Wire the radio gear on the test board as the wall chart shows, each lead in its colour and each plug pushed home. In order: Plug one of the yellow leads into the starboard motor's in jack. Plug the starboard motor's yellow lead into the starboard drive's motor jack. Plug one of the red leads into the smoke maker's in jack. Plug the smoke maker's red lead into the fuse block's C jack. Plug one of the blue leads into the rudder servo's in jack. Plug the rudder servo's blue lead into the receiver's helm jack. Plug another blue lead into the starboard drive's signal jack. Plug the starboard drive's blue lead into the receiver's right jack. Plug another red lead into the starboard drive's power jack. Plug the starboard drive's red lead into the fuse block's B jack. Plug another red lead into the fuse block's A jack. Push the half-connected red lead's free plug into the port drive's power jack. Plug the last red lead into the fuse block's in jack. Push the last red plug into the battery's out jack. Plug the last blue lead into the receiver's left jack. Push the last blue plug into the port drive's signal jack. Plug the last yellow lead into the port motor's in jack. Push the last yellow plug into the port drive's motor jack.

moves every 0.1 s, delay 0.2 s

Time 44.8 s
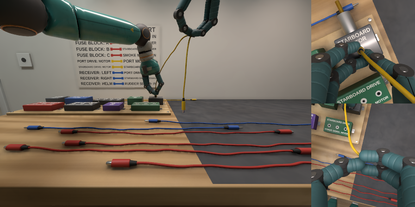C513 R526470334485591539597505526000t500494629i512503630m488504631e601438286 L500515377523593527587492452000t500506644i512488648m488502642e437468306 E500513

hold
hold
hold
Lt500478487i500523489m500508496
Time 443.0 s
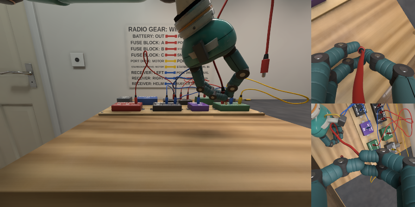C512 R550442317486591540536467587000t500493629i512503630m488503631e617426266 L539506316557579522569468435000t500507645i512487647m488497644e432454308 E500513

R498483510498511504500 L488473523500497505500
R495487510499511504500 L487477524500497504500
R492494511499511505500e491493504 L486484527500497504500
R490501513499511505500 L485491531501497505500
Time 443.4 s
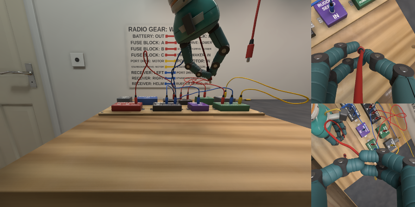C512 R550434322486591540552473581000t500493629i512503630m488503631e612423269 L534493326550583525574473439000t500506645i512487647m488497644e431447306 E500513

R488506515499511505500 L484496533501497505500
R485510515499511505500 L483499533500497505500
R483512514499511505500 L482501534500497505500
R481513513499511505500 L483500534500497505500
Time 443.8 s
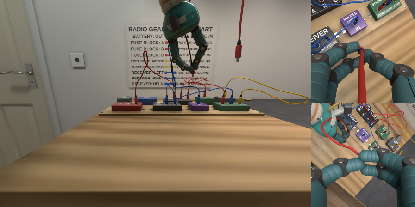C512 R542433323485591540566479572000t500493629i512503630m488503631e606419267 L524489334543586528579479443000t500506645i512487647m488497644e427443299 E500513

R480513512499511505500 L483500534500497505500
R479513511499511505500 L483500533501497504500
R478515509498511505500 L484501532501497504500
R477519506498511505500e488499508 L484503531500497505500
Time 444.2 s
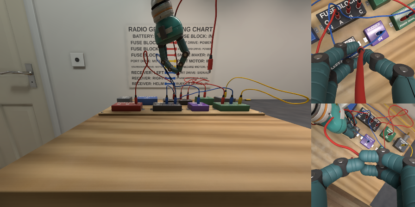C512 R535438328486590540578485561000t500493629i512503630m488503631e601420272 L517489348536589528583484446000t500506645i512487647m488497644e429444299 E500513

R478525500499511505500 L487510527500497505500
R481531495499510505500 L490517522501497505500
R484538493499510505500 L492525516501498504500
R487542494499510505500 L495531511501498504500
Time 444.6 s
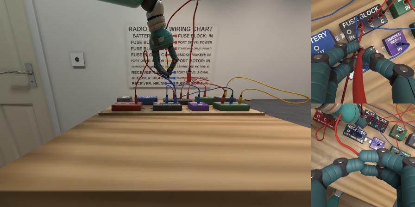C512 R527450335486590540589494545000t500493629i512503630m488503631e598421281 L512493368528591530585490449000t500506645i512487647m488497644e436447307 E500513

R490542498498510505500 L495535510e503513503
R493537502498510505500 L496534509e501514503
R496522502499506503500 L497521505
R499507501500502502500
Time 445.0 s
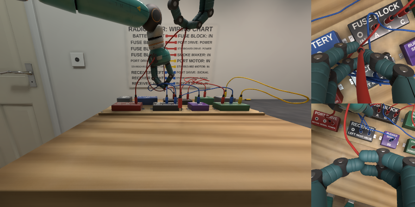C512 R522468334486591540595501530000t500493629i512503630m488503631e598425284 L509507373523592531587495451000t500506645i512487647m488497644e438453308 E500513

L500499500
R500500499500500500500
R500500500
hold
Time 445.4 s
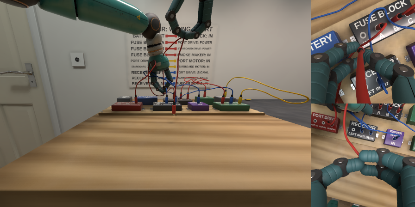C512 R521471334486590541596504526000t500493629i512503630m488503631e598427285 L509510374523592531587495451000t500506645i512487647m488497644e438455309 E500513

hold
hold
hold
hold
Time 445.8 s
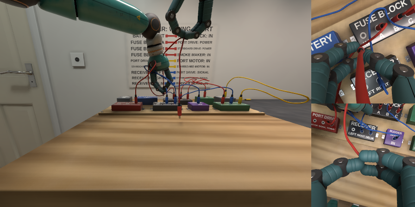C512 R521471334486590541596503526000t500493629i512503630m488503631e598427285 L509510374523592531587495451000t500506645i512487647m488497644e438455309 E500513

hold
hold
hold
hold
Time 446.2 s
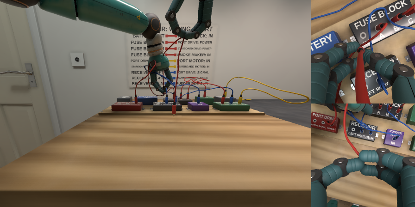C512 R521471335486590541596503526000t500493629i512503630m488503631e598427285 L509510374523592531587495451000t500506645i512487647m488497644e438455309 E500513

hold
hold
hold
hold
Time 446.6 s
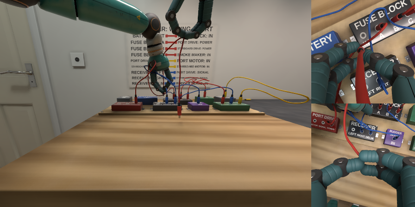C512 R521471335486590541596503526000t500493629i512503630m488503631e598427285 L509510374523592531587495451000t500506645i512487647m488497644e438455309 E500513

hold
hold
hold
hold
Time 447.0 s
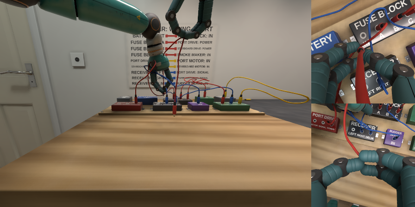C512 R521471335486590541596503526000t500493629i512503630m488503631e598427285 L509510374523592531587495451000t500506645i512487647m488497644e438455309 E500513

L505502506
L510504511
L511505510
L508505508501499500500
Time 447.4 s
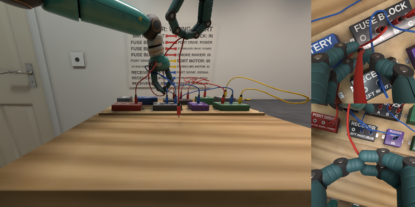C512 R521471334486590541596503526000t500493629i512503630m488503631e598427286 L510511376523592531587495451000t500506645i512487647m488497644e440456309 E500513

L505505505
L502505503
L500505501
L500506500
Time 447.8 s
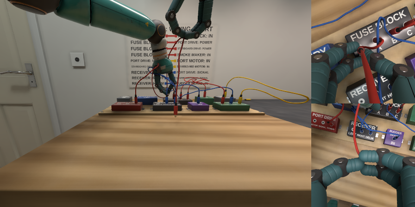C512 R521471334486590541596503526000t500493629i512503630m488503631e598427286 L513513379523592532587495451000t500506645i512487647m488497644e446458309 E500513

L500506500
L501505500
hold
hold
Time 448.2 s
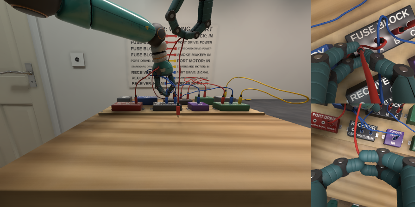C512 R521471334486590541596503526000t500493629i512503630m488503631e598427285 L513515379523592532587495451000t500506645i512487647m488497644e446459309 E500513

hold
hold
hold
hold
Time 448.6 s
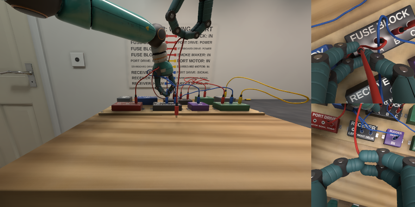C512 R521471335486590541596503526000t500493629i512503630m488503631e598427286 L514515379523592532587495451000t500506645i512487647m488497644e446459309 E500513

hold
hold
hold
hold
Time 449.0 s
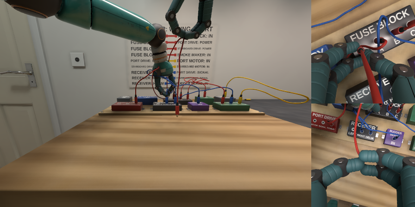C512 R521471335486590541596503526000t500493629i512503630m488503631e598427286 L514515379523592532587495451000t500506645i512487647m488497644e446459309 E500513

Lt500485492i500516493m500508496
Lt500477486i500522490m500513493
L501501500i500523489m500514493
L501502500
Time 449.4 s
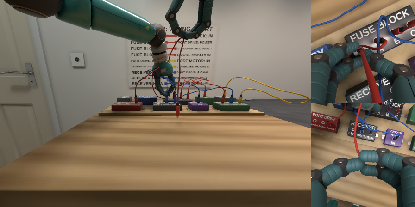C512 R521471335486590541596503526000t500493629i512503630m488503631e598427286 L514515379523592532587495451000t500506644i512487647m488498644e446459309 E500513

L501504500
L501506500m500511494
L500509500
L500511499
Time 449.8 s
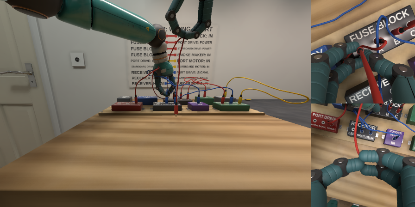C512 R521471334486590541596503526000t500493629i512503630m488503631e598427286 L514516379523592532587495451000t500505644i512487647m488500643e446460309 E500513

L500510499
hold
L500509500
R500500501
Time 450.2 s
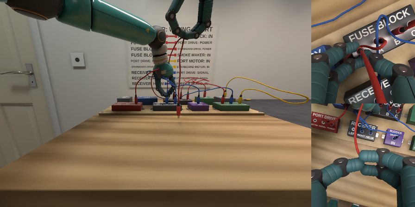C512 R521471334486590541596503526000t500493629i512503630m488503631e598427286 L514517379523591533587495451000t500504643i512487647m488500643e446460309 E500513

hold
hold
hold
hold
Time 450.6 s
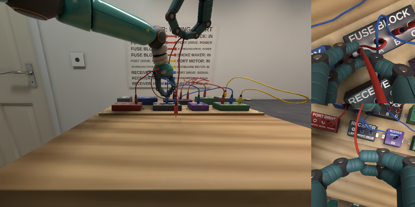C512 R521471334486590541596503526000t500493629i512503630m488503631e598427286 L514517379523591533587496451000t500504643i512486647m488500643e446460309 E500513

hold
hold
hold
hold
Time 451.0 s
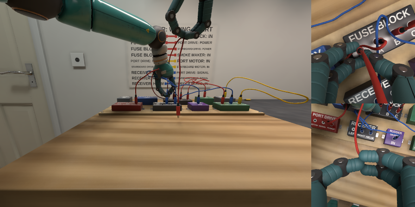C512 R521471334486590541596503526000t500493629i512503630m488503631e598427286 L514517379523591533587496451000t500504643i512486647m488500643e446460309 E500513

hold
hold
L499509500
L498509500
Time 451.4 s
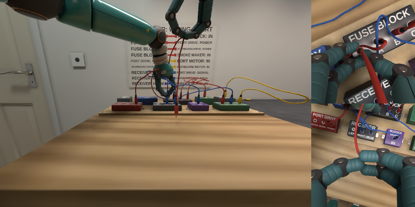C512 R521471334486590541596503526000t500493629i512503630m488503631e598427286 L514517379523591533587496451000t500504643i512486647m488500643e446460309 E500513

L497509499
L497510499
hold
hold
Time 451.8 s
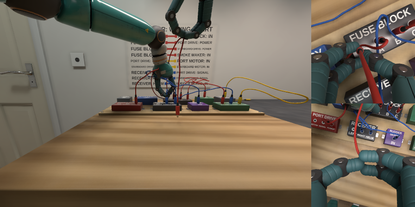C512 R521471334486590541596503526000t500493629i512503630m488503631e598427286 L514517379523591533587496451000t500504643i512486647m488500643e445460309 E500513

hold
L500509500
L501509500
L501509500
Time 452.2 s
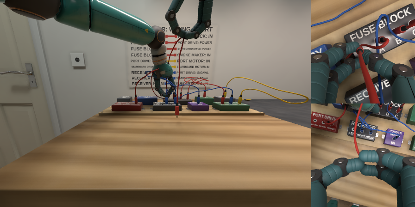C512 R521471334486590541596503526000t500493629i512503630m488503631e598427286 L514517379523591533587495451000t500504643i512487647m488500643e445460309 E500513

L501509500
L501509500
hold
L499509500
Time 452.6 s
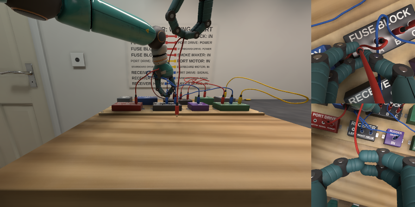C512 R521471334486590541596503526000t500493629i512503630m488503631e598427286 L514517379523591533587496451000t500504643i512486647m488500643e446460309 E500513

hold
hold
hold
hold
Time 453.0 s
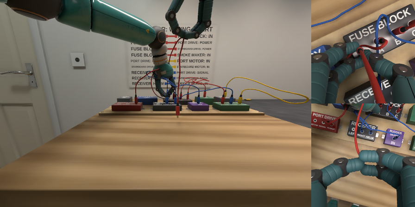C512 R521471334486590541596503526000t500493629i512503630m488503631e598427286 L514517379523591533587496451000t500504643i512486647m488500643e446460309 E500513

hold
hold
hold
L500511500
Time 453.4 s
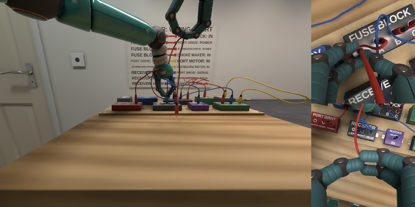C512 R521471334486590541596503526000t500493629i512503630m488503631e598427286 L514517379523591533587496451000t500504643i512486647m488500643e446460309 E500513

hold
hold
hold
L499510500
